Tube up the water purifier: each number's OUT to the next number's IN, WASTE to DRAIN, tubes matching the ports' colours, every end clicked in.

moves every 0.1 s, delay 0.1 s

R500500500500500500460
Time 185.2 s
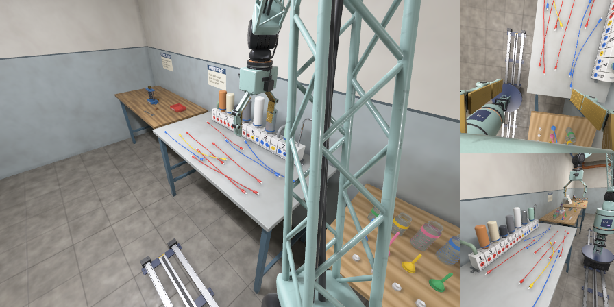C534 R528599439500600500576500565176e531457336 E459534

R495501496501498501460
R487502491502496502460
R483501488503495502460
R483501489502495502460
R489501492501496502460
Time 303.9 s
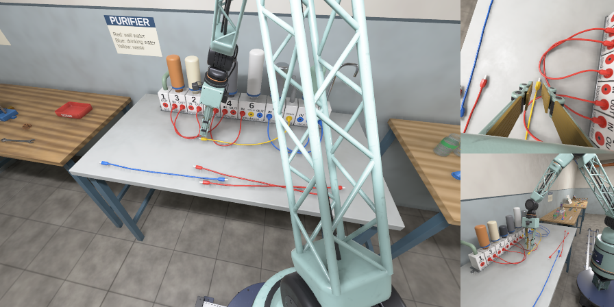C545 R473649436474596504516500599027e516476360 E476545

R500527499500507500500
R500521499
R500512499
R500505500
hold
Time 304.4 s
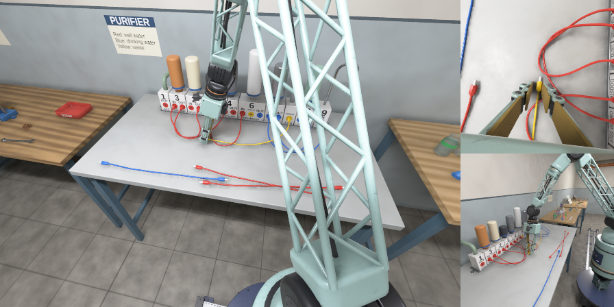C545 R473658436474596505522500597027e514480365 E476545

R500501500500500499473
hold
hold
hold
hold
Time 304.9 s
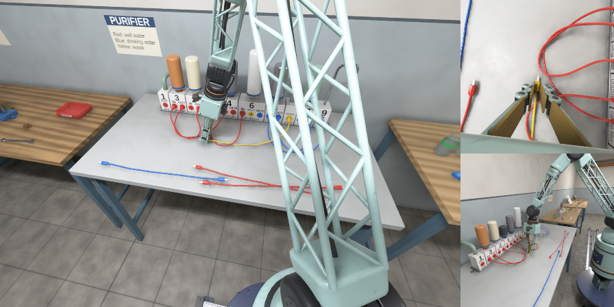C545 R473658436475597505522500597015e513481365 E476545

hold
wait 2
R500488500
R501475500
R504461501500503500500
R508456504500507500500
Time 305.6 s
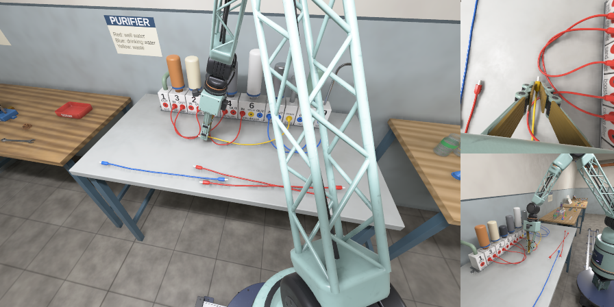C545 R474649436475597507524500597015e516475359 E476545

R519459507500515500500
R529470511500523500500
R534484513499527500500
R535493513500528500500
R535499514500529499500
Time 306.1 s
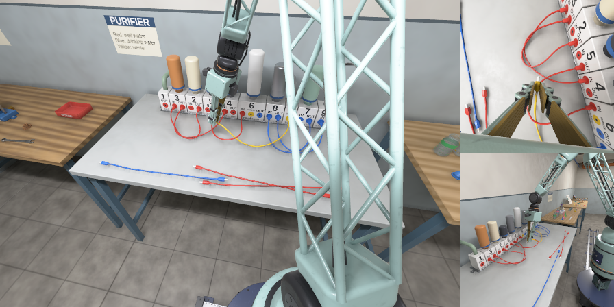C545 R488635441478596516561501579015e524467349 E476545

R535500514500529498500
R534501514500529498500
R535501514501529498500
R534500513501529498500
R533501514500528498500
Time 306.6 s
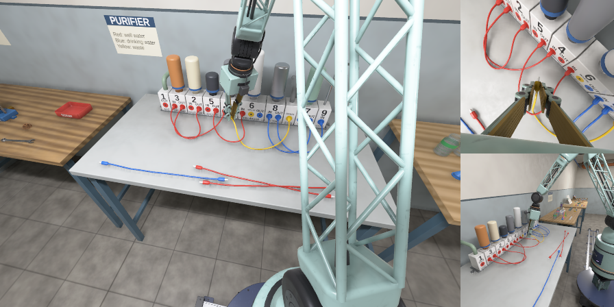C545 R507634449489596524593501536015e529466349 E476545

R533502515500528498500
R533503515500528498500
R532508517501526498500
R531515520501524498500
R522525520501517498500
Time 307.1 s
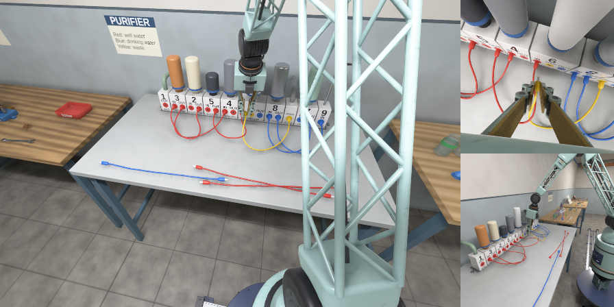C545 R525638457502597526599501487015e532470355 E476545

R511529518501508498500
R505527516
R503520514
R501509510
R500504504
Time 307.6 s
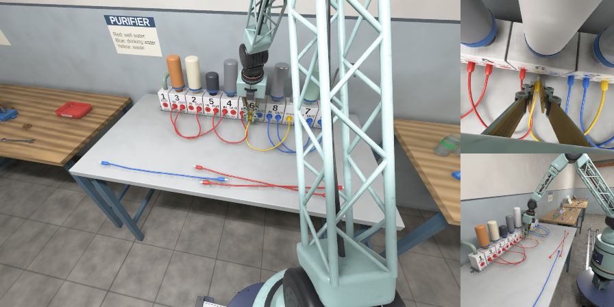C545 R528649465506597525598500480015e532479366 E476545

R500500500
hold
hold
R501500502502500500500
R502500506505500499500
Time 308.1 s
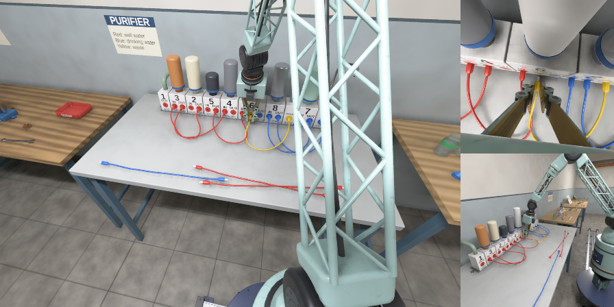C545 R529649466506596527598500480015e532478366 E476545

R501500507505500499500
R501500508503500500500
R501500507
R502500507
R501500506
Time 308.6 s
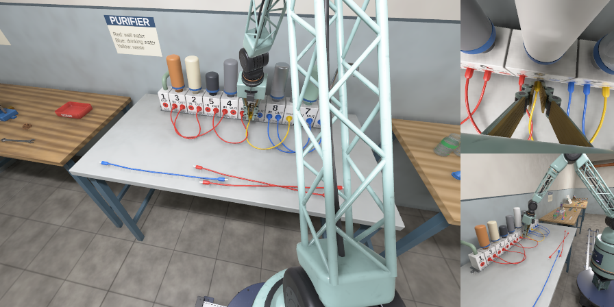C545 R529649469506595531598500480015e532479367 E476545

hold
hold
R501500504
R502500507501500499500
R502500510502500499500
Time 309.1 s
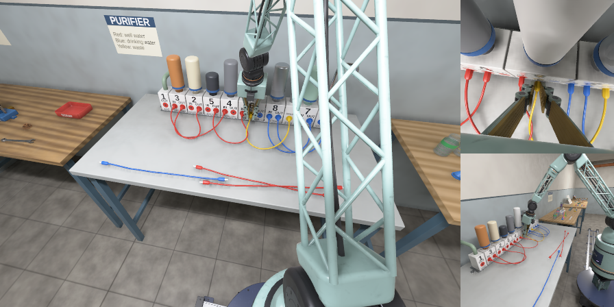C545 R529649470506595531598500480015e532479368 E476545

R502500513504500500500
R503500514505500500500
R503499514
hold
hold
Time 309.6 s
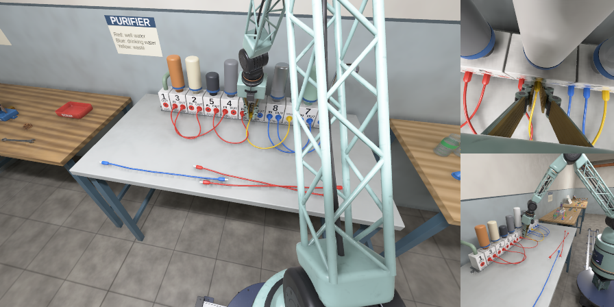C545 R530649471506595531598500480015e532480368 E476545

R502499509504500499500
R501499505502500500500
R501499501500500500500
R501499499500500500500
R501499498
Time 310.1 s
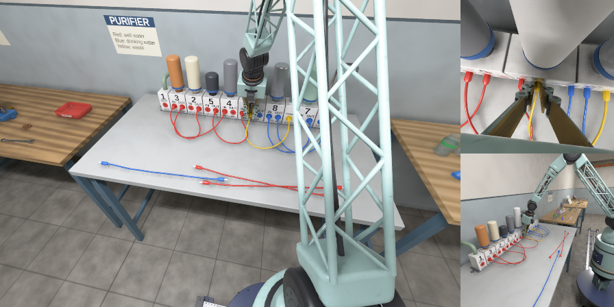C545 R530649471506594532598500480015e532480368 E476545

hold
hold
R501500499
R501500500499500500512
hold
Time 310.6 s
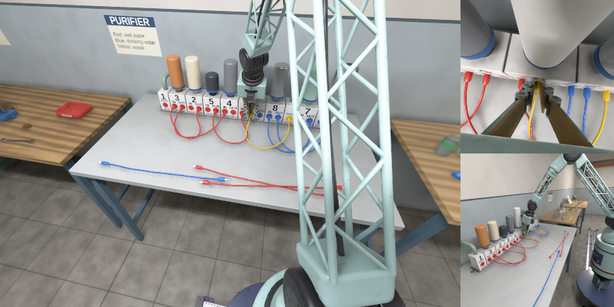C545 R530649471506595532598500480015e533480368 E476545

hold
hold
R499499500
R499490497
R498480493
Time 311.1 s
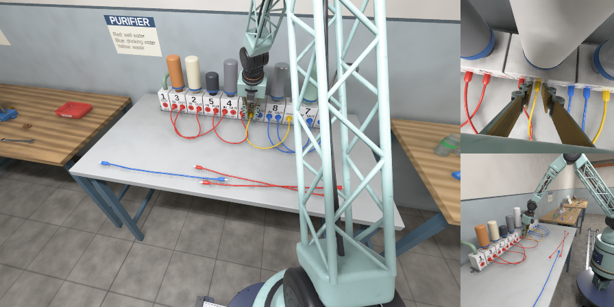C545 R529648471506595531598500480027e533479367 E476545

R495471484500497500500
R491469476500493500500
R487474466500487500500
R482484458498482500500
R480492456498479500500
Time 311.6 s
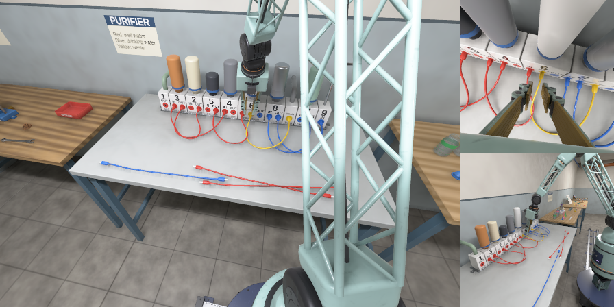C545 R524635456501594533600500498027e533467350 E476545

R479496456498479500500
R480499458497479500500
R480500458497479500500
R480500458497478501500
R478500456497477501500
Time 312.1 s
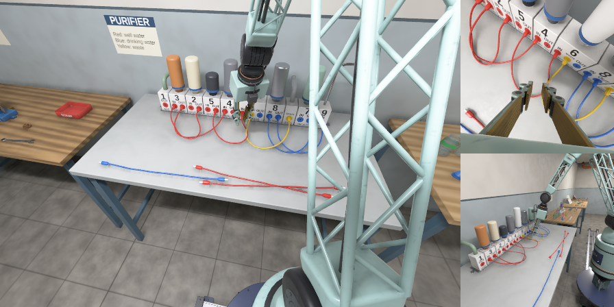C545 R513633433490595530593498537027e532459337 E476545

R478501456497477501500
R476500453497476500500
R475500450497474500500
R474500448497473500500
R474501448497473500500
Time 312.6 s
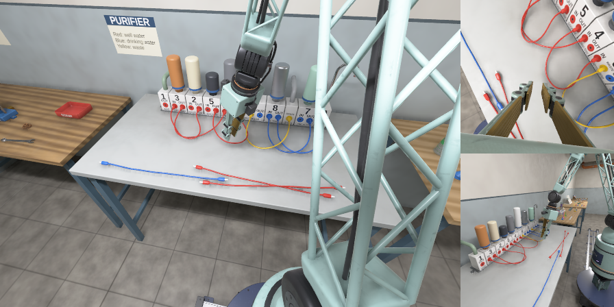C545 R500633407480596521567497574027e530454325 E476545

R473500448497473500500
R474501449497473500500
R475503450497474501500
R475507452497475501500
R478514458497478500500
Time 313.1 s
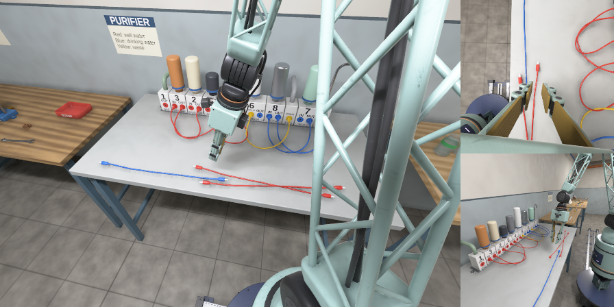C545 R486635380475596509526498597027e525451317 E476545

R482521465497482500500
R488523479497488501500
R495521491
R499513498
hold
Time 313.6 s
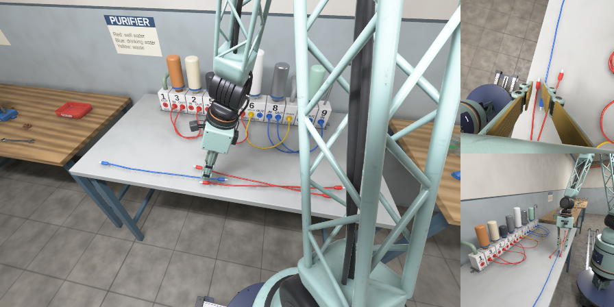C545 R481645370474597502508500600027e520455324 E476545

hold
R500500500500500500500
hold
R500501500
R500508500500499500500
R500518500500498500500
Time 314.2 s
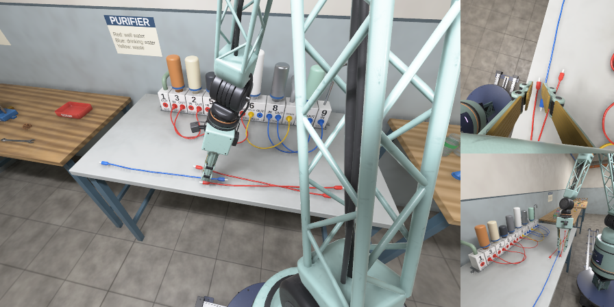C545 R481646370474597502507500600027e519455326 E476545

R500525501500498500500
R500526500500498500500
R500522500500498500500
R501515500
R501507500
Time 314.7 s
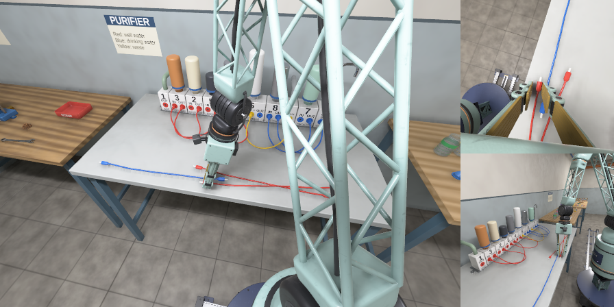C545 R481658370474597501504500600027e514463339 E476545

R501503499500500500473
hold
hold
hold
hold
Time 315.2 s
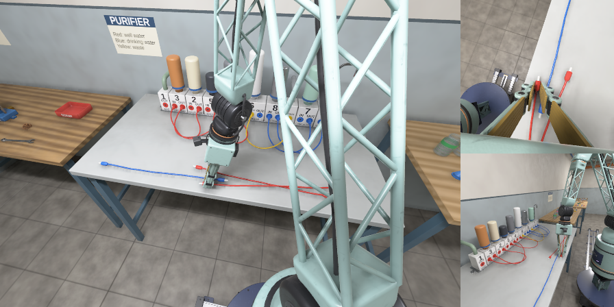C545 R481658370474597501504500600015e514463339 E476545

hold
hold
hold
hold
hold
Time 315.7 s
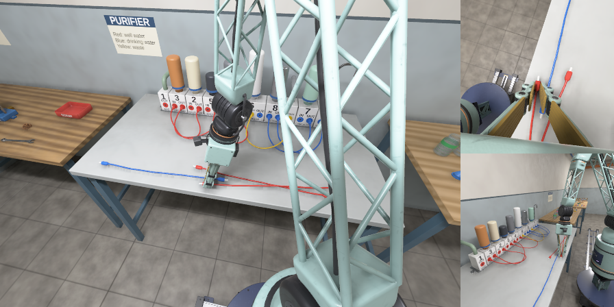C545 R481658370474597501504500600015e514463340 E476545

hold
hold
hold
R499490500
R499479501
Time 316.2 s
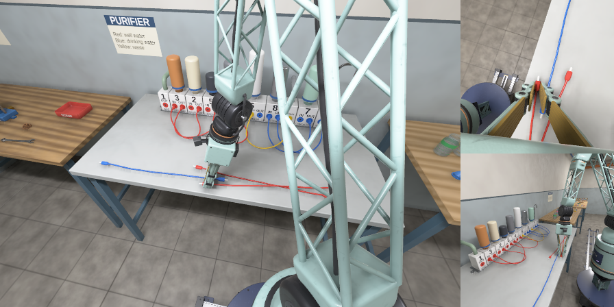C545 R481657370474596501504500600015e515462337 E476545

R500467503500502500500
R500463507500504500500
R498463517500509500500
R496467532500516500500
R494476544500522500500
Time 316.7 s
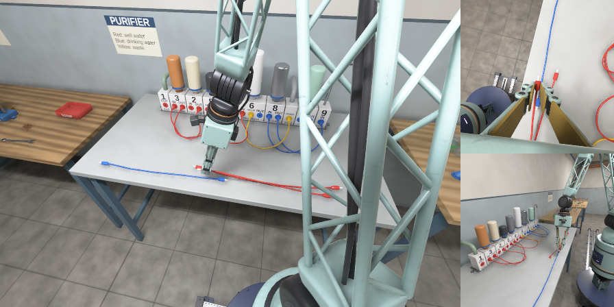C545 R480638378474597505518500598015e522453321 E476545

R493487550500525500500
R492495553501526500500
R493498551502526500500
R493499548503525500500
R493501545503523500500
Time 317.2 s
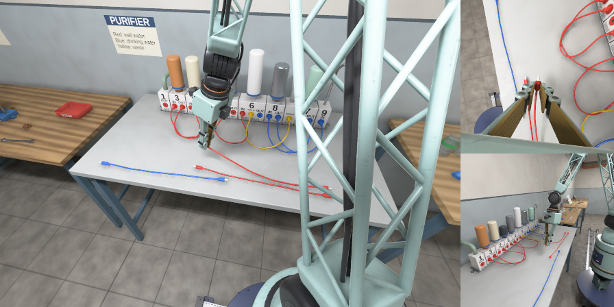C545 R477634405480597514560501580015e519457328 E476545

R493500544502522500500
R493500543502522500500
R493501543502522500500
R493501544502523500500
R493501545502523500500
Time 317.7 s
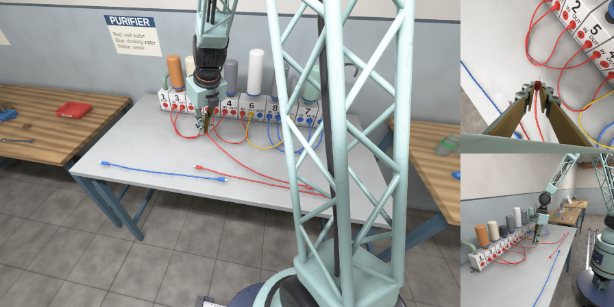C545 R474634428487597521588501548015e513463339 E476545

R493501545502523500500
R493501548503524500500
R493501551503525500500
R493503553502526500500
R493507551502524499500
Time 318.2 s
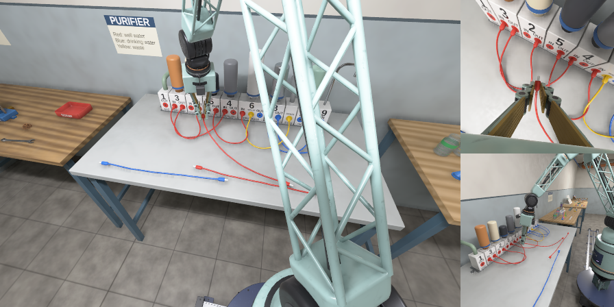C545 R470635455498597524600501504015e506474353 E476545

R494512547503520499500
R496517540503516500500
R499524530503509500500
R501529521503503500500
R502524515
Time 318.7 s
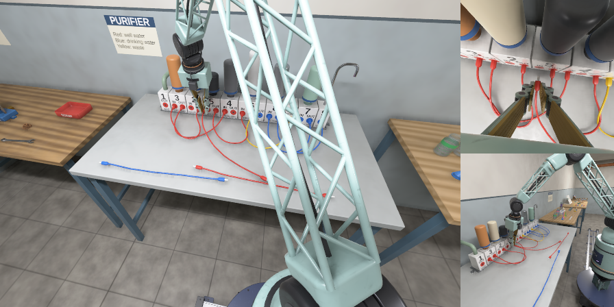C545 R469645474506597524598499480015e500488369 E476545

R502516512
R502507506
R501503502
R500500500
hold
